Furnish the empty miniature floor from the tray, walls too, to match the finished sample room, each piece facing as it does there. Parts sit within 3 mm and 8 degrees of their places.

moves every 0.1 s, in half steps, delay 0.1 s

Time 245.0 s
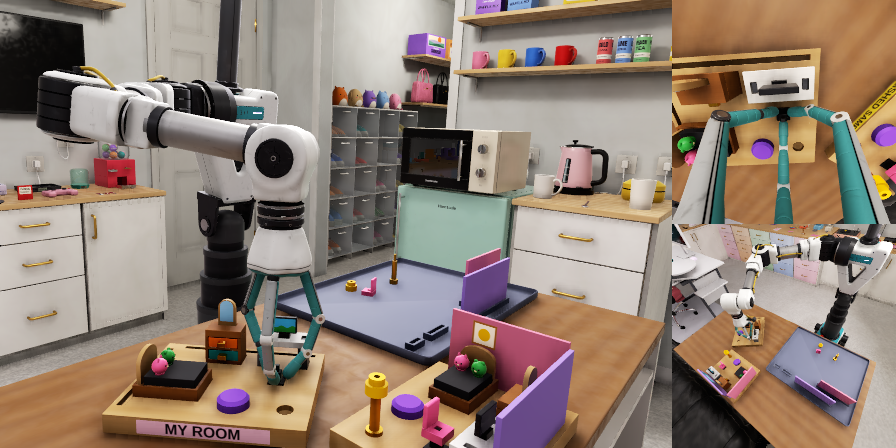C511 R484582410499600500579500439018t500483699i512507699m487506699e402495450

hold
hold
R499492503i501501500m499501500
R499486503
R499468503e506486499
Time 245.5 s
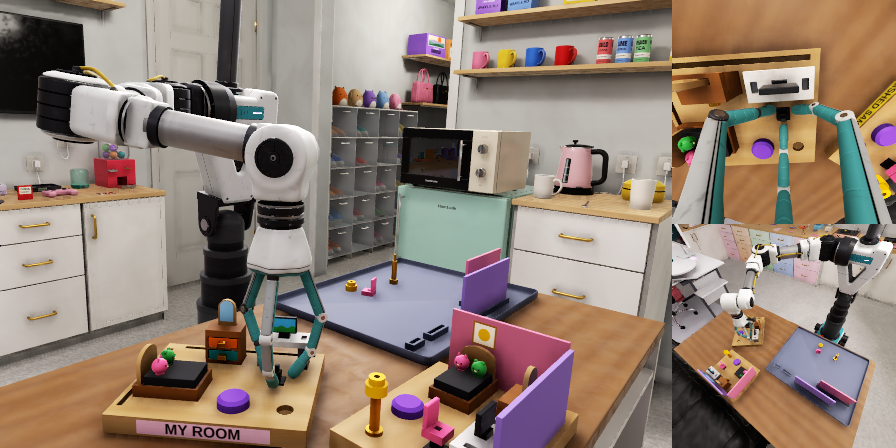C511 R484582410500600500579500439029t500479700i518511700m482510699e402495450

R499446503e500478500
R502424508500498500500e500470500
R504412516
R513408538500496500500
R524412566500494500500
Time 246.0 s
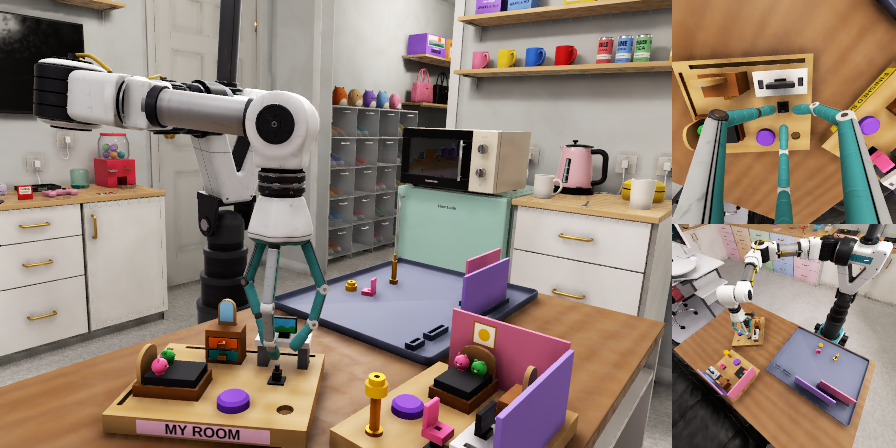C511 R485569411500600500580500439029t500479700i518511700m481510699e401490450

R535428599500490500500
R542450622500490500500e512480501
R547472636500490500500e521486500
R548486642501490502500e528488501
R549492644501488502500e537494501
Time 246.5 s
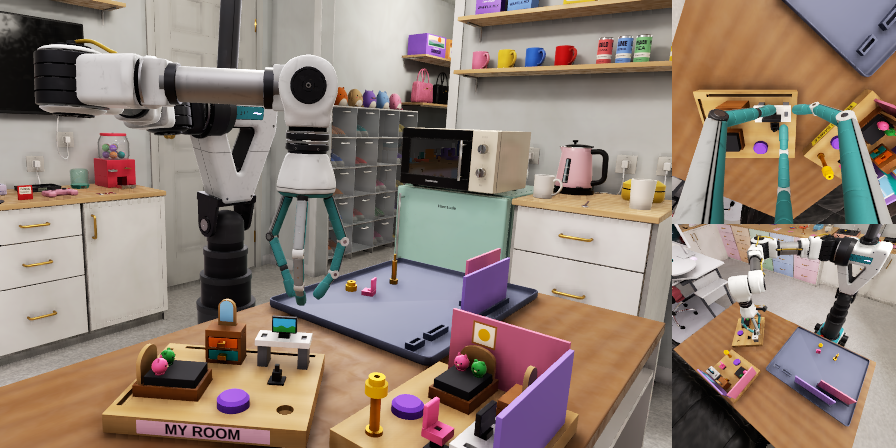C511 R493560433500600500583500445029t500479700i518511700m481510699e403486450

R550496645500488500500e539494502
R550498645500488500500
R550498645502490499500
R550498645502490499500
R550498645502490499500e571494510
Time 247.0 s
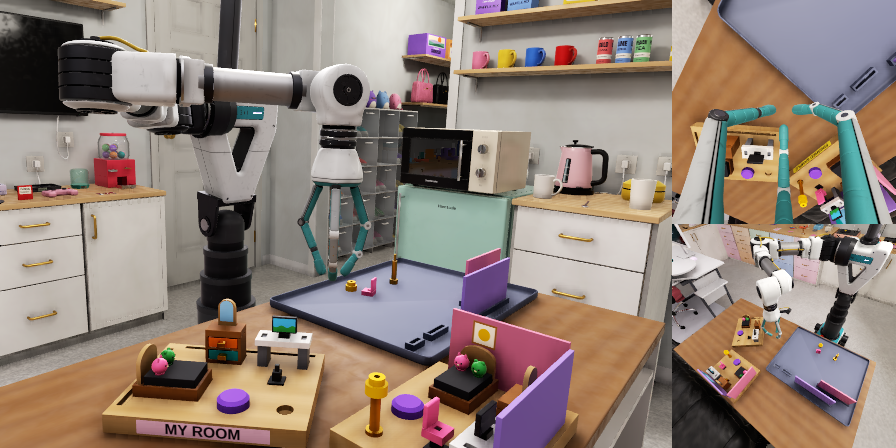C511 R503559461500600499587500451029t500479700i518511700m481510699e413484450

R550498645502490499500e577492513
R550496645502488499500e582488518
R550498645502488499500
R550498645500490500500
R550498645500490500500
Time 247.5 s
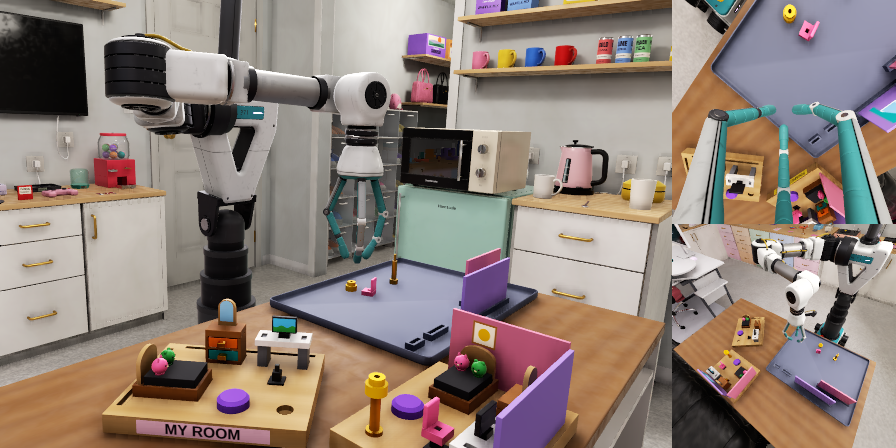C511 R514559489500600500591500458029t500479700i518511700m481510699e430482454

R549498644500490500500
R545500632502490499500
R540506617502490499500e581498538
R530522590502492499500e564508531
R521542561500494500500
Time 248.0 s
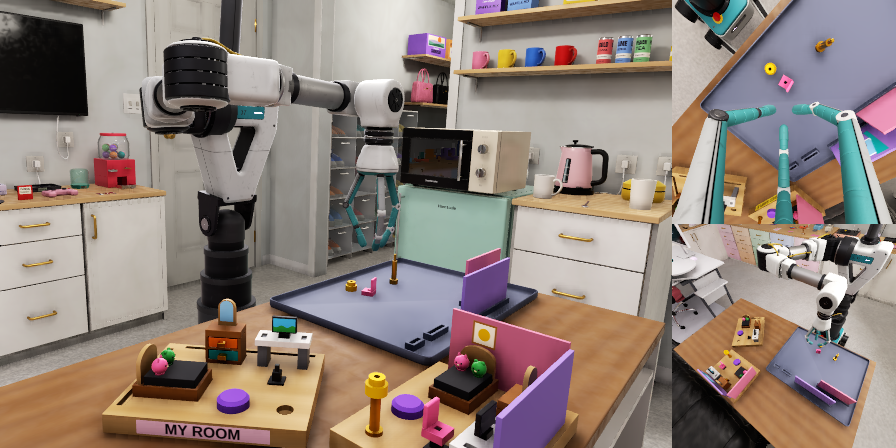C511 R523560513500600500593500464029t500479700i518511700m481510699e448482461

R511560537
R505568518
R500566509502498499500
R500554504
R499540503
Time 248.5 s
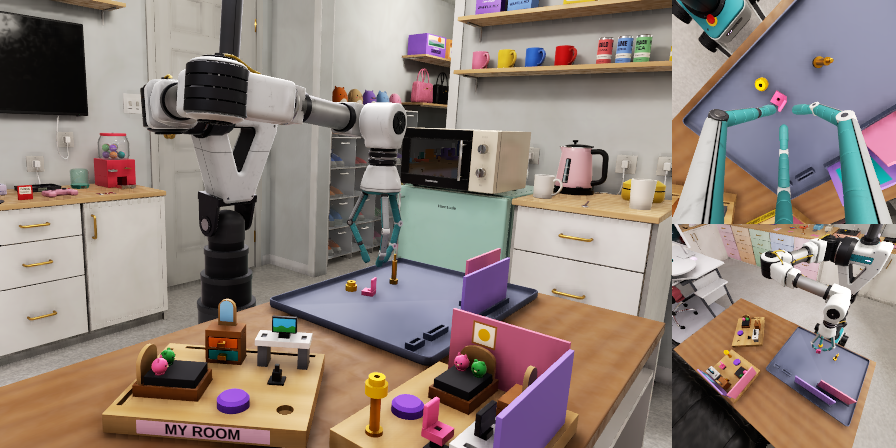C511 R524573517499600500594501466029t500479700i518511700m481510699e452489463

R499524503
R499512503
hold
hold
hold
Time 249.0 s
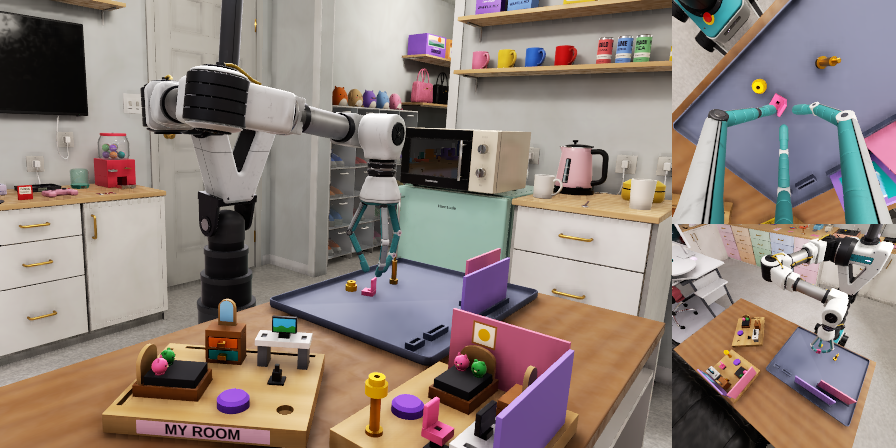C511 R524576517500600500594500466029t500479700i518511700m481510699e452491463

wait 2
R501504502
R501512502499502498500
R499524503
R499532503497504499500
R499530503
R499524503
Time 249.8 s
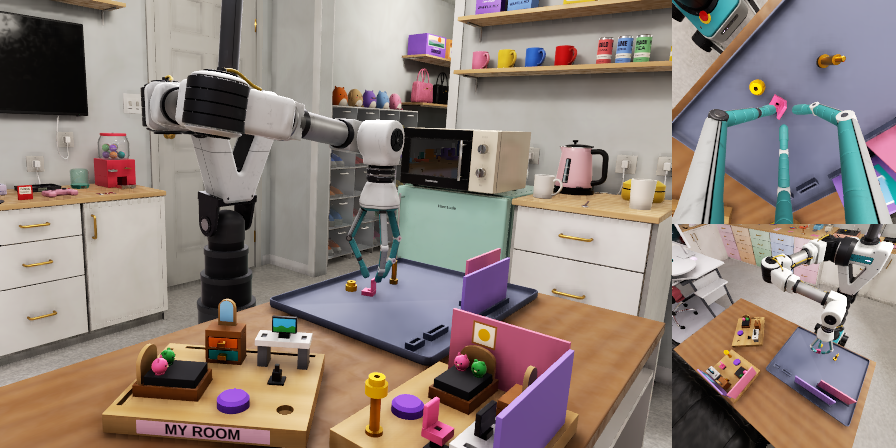C511 R524580517500600500593500464029t500479700i518511700m481510699e452494463

R500514504500500500500
hold
hold
R501498502
hold
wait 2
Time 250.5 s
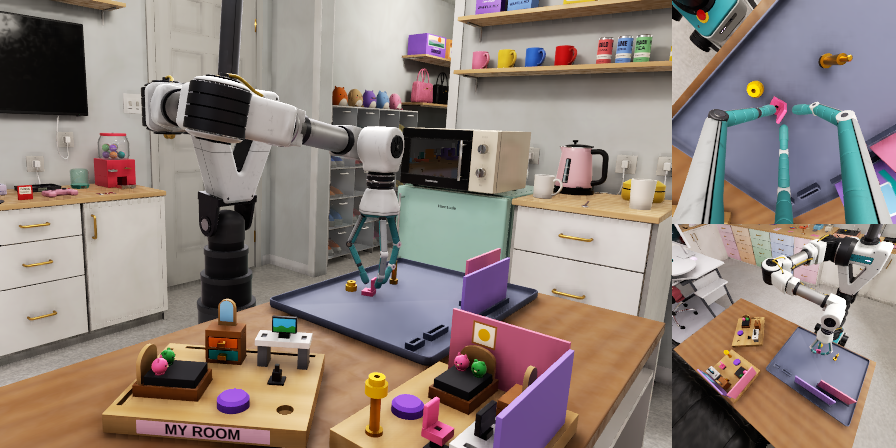C511 R525582517500600500593500464029t500479700i518511700m481510699e452495463

hold
R499498503t500505500i496497500m504498500
hold
Rt500506500i496497500m504498500
Rt500505500i495498500m504498500
Rt500505500i495498500m504498500
Rt500505500i495498500m504498500
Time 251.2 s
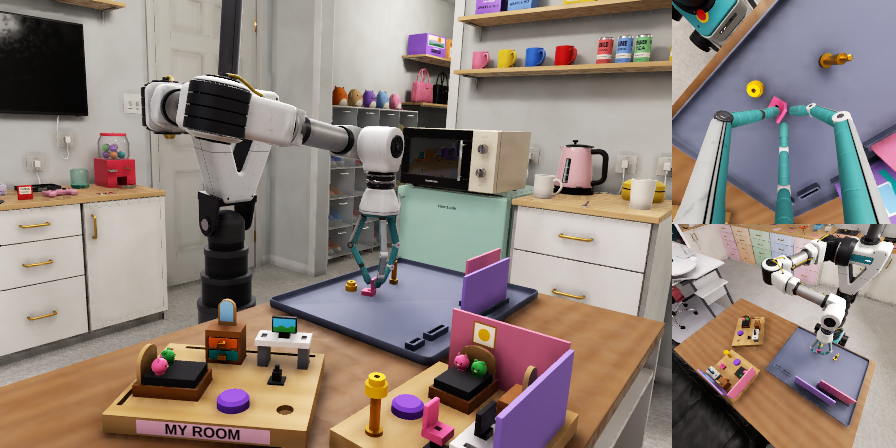C511 R524582517500600500593500464015t500487700i512507700m487507699e452495463

Rt500505500i496497500m504498500
Rt500501500i496497500m504497500
Ri500499500m504497500
Rm505497499
Rm505497499
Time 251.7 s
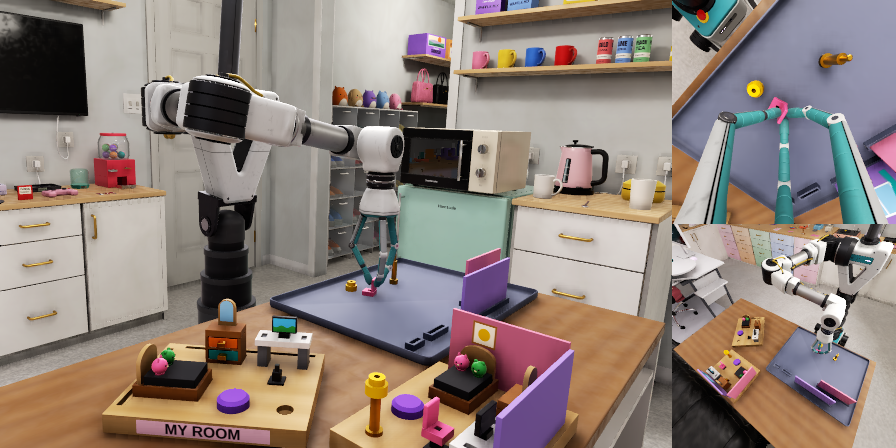C511 R524582517500600500593500464008t500489700i509506700m492505700e452495463

Rt500504499i496497499m502498499
Rt500508497i491494497m506495497
Rt500511496i488493495m508493496
R499494503i492494496m509493496
R501490502m508492496e500490500
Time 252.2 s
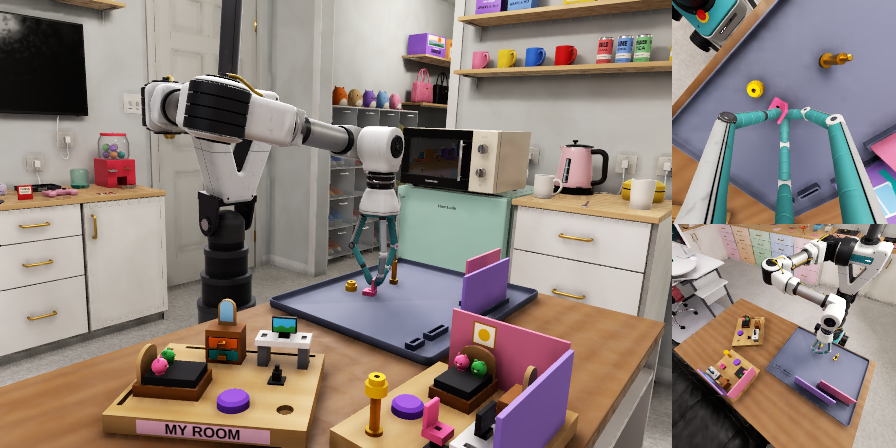C511 R524582517500600500593500464003t500490699i505505699m494505699e452495463

R498476496500504500500t500509497i495493497
R494456485500510500500
R487438462500518500500
R477426435500528500500i492494496m509494496
R468422410500534500500
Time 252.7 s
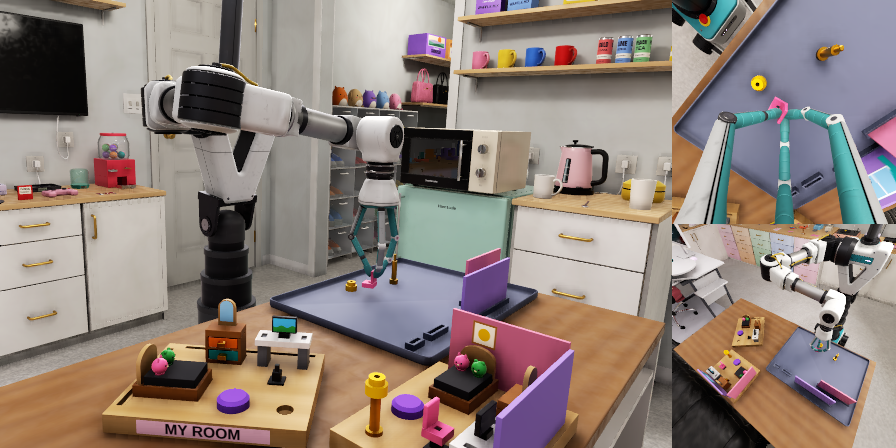C511 R523574512500600500590500457003t500490700i505504699m495504699e448490461

R460420395500536500500e410458462
R457420385500538500500e407458466
R455422381499538503500
R457432380499538503500
R457450380499538503500
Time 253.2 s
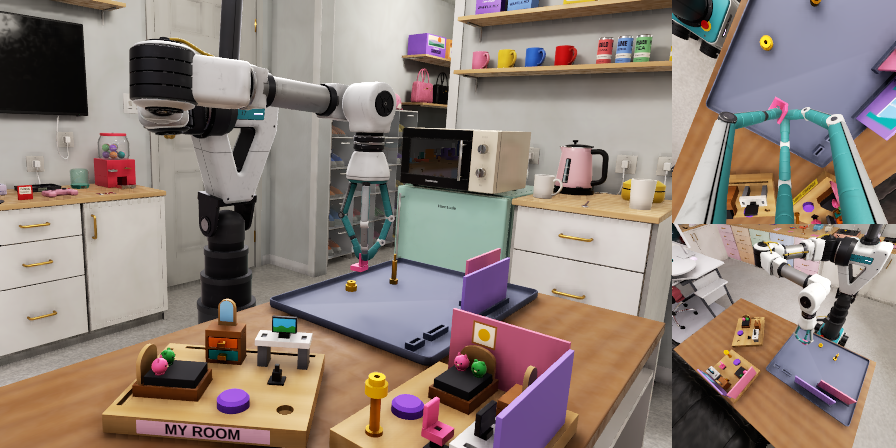C511 R515559490500600500577500436003t500490699i505505699m495505699e430482454

R455470381498538501500
R454484379498538501500e421502483
R454492379500538500500e427504487
R456496379498538501500i492493496m508493496e431504489
R457498380498538501500e439508492
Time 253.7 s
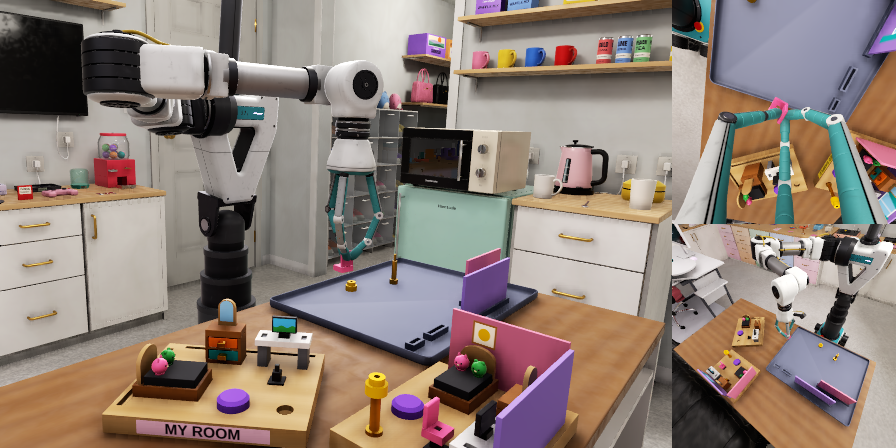C511 R506556466500600500558500418003t500490699i505505699m495505699e415482451

R457498380498538501500e444510493
R456498379498538501500e450510495
R454498379498538501500e455508497
R456498379497538499500e462508497
R456496379497538499500e470508498
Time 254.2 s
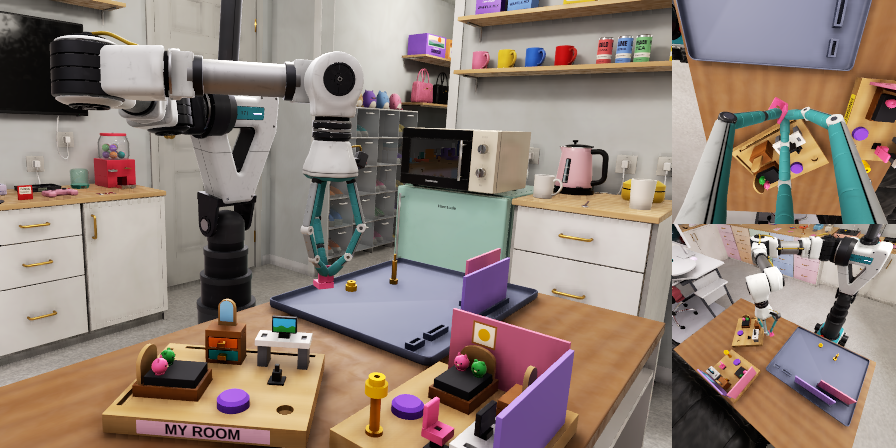C511 R497556442499600500535500406003t500490700i505505699m495505699e406483450

R457498380497538499500e477504499
R455498381498540501500
R456498383500538500500
R458496387500538500500
R462500398498536501500
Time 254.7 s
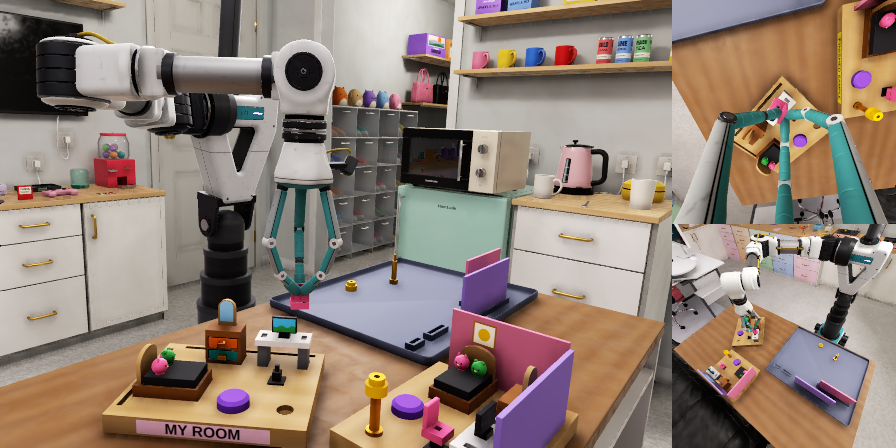C511 R488556418500600500509501400003t500490700i505505699m495505699e402484450

R467506418498532501500
R477518444497526499500
R488534468497516499500
R492546486
R497554495498504501500e506518499
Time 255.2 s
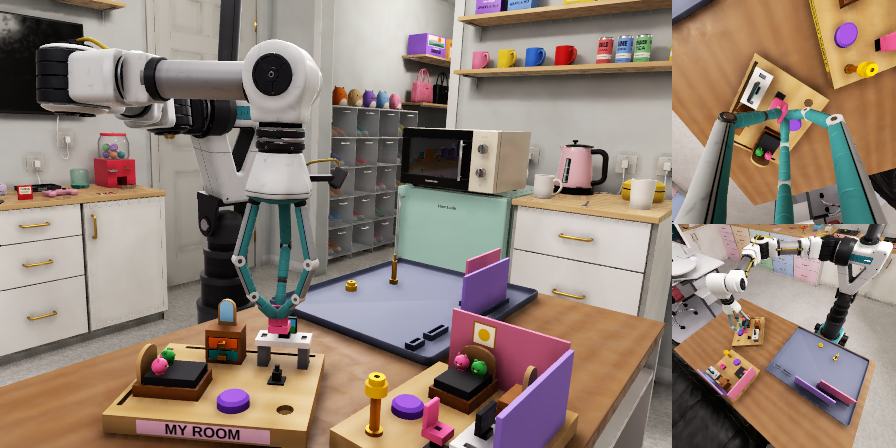C511 R484562406500600500493500400003t500490700i505505699m495505699e402487450

R498550501
R499540503
R500528504
R499516503
R499508503
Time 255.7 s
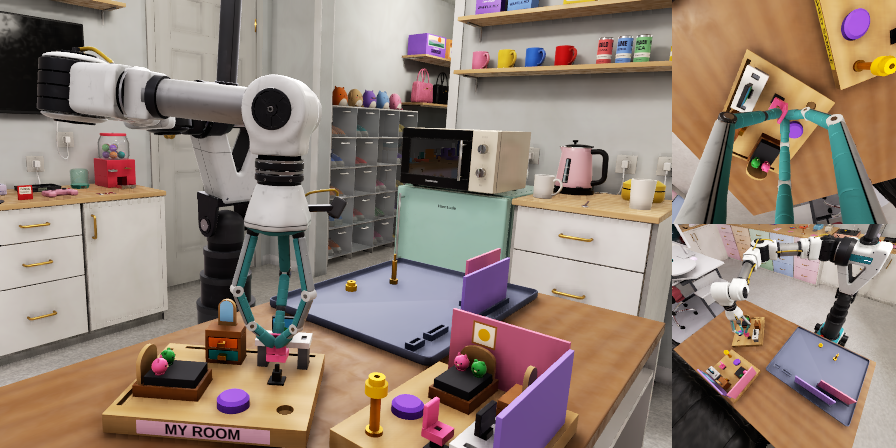C511 R484569406499600500492500400003t500490700i505505699m495505699e403489450

hold
hold
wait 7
R500494504
hold
hold
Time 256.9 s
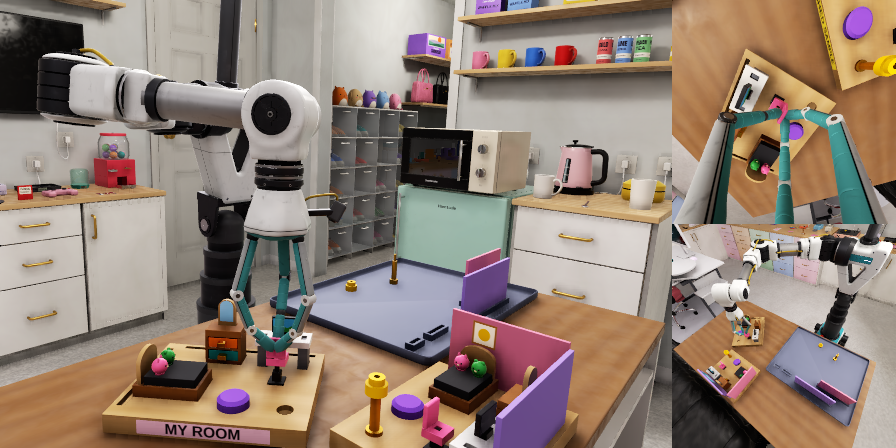C511 R484569406499600500492500400003t500490700i505505699m495505699e402489450

hold
R500498504
R498500505
R499502507500502500500
R498502505
R498504505
R500508504
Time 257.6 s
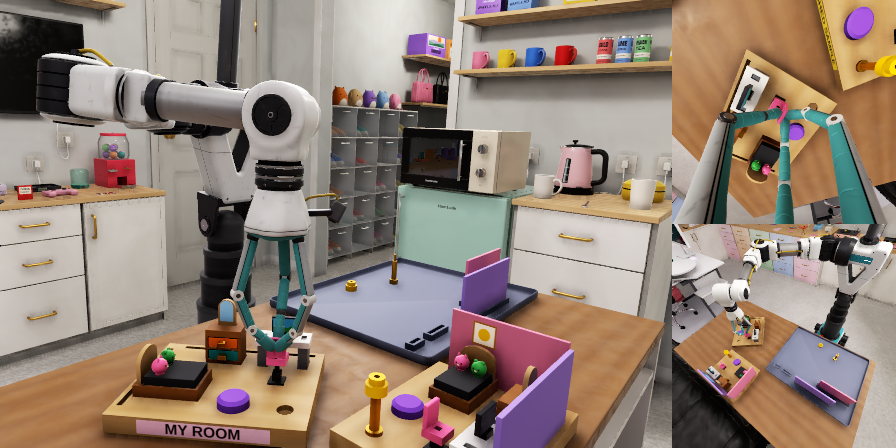C511 R484570407499600500492500400003t500490700i505505699m495505699e402489450

R500512504
R499514503
R499512503
hold
R499502503
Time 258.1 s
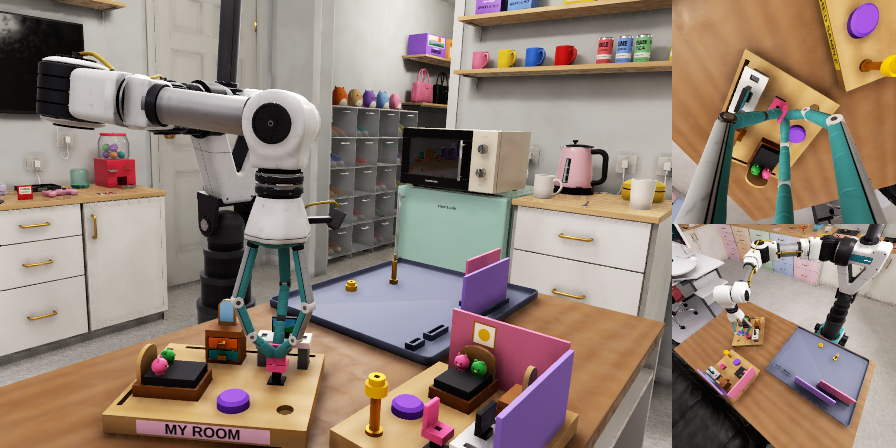C511 R484573407499600500491500400003t500490700i505505699m495505699e402491450

hold
hold
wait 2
Rt500508497i494495497m506495497
Rt500501499i501499499m499499499
Rt500493499i509503500m491503500
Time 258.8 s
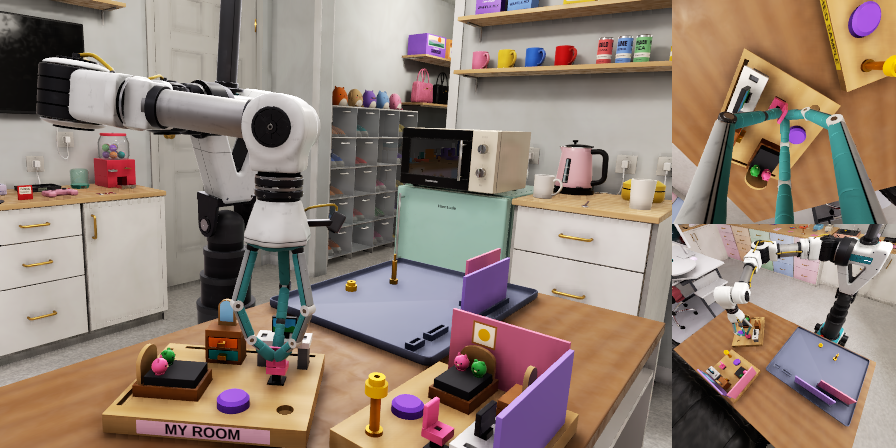C511 R484573407499600500491500400003t500490699i505505699m495505699e402491450

Rt500491500i511505501m489505501
Rt500491500i512505501m489505501
Rt500496501i505503501m495503501
hold
Rt500501500
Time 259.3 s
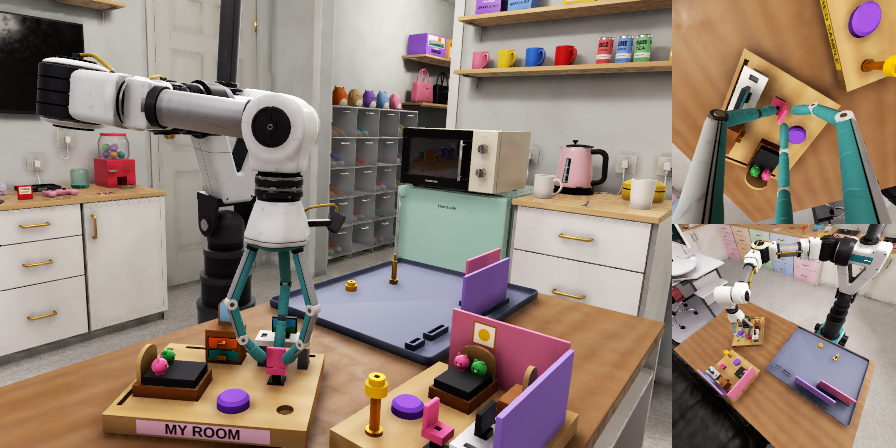C511 R484573407499600500491500400027t500480700i517510700m483510700e402491450

R500492504
R500486504
R502468508500498500500
R507448517500494500500
R513432538500488500500
R525430568500482500500e501472502
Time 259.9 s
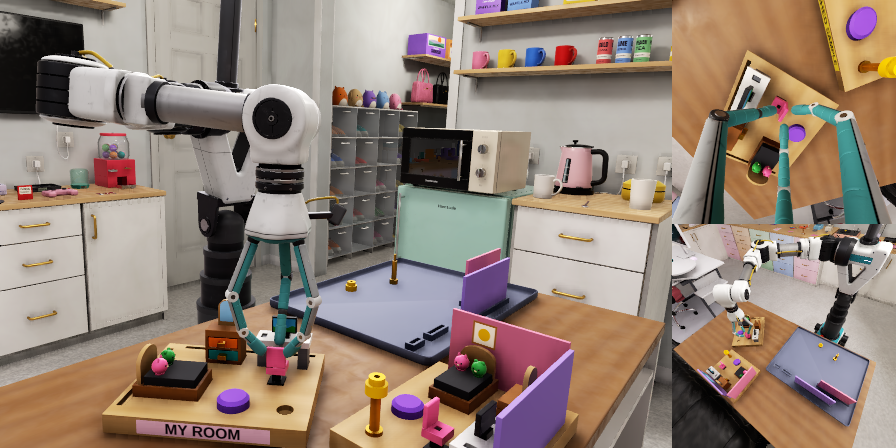C511 R485567409499600500494500400026t500481699i517510700m483510700e402489450

R536442598500478500500e499476503
R545462623500474500500e510480502
R552480636502474499500
R555490641502474499500
R554494644502474499500
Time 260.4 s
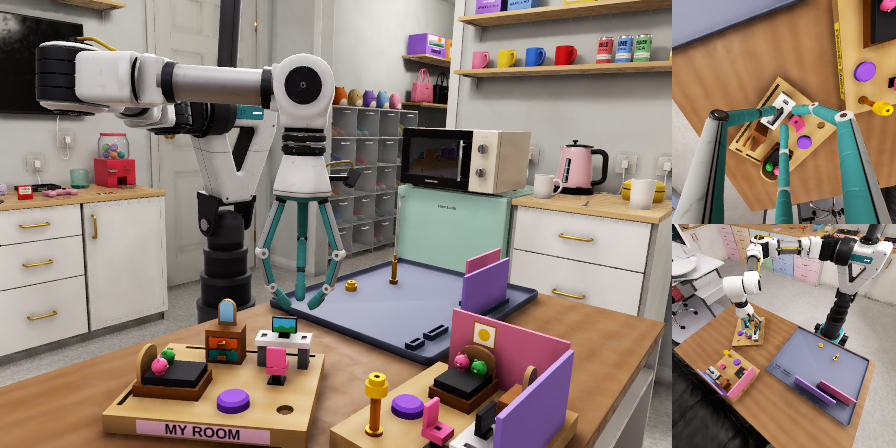C511 R492560428500600500508500400026t500481699i517510700m483510700e403485450

R554496644500472500500e539496502
R554498644500472500500e549492503
R554498644502472499500
R554498644502472499500
R554498644502472499500
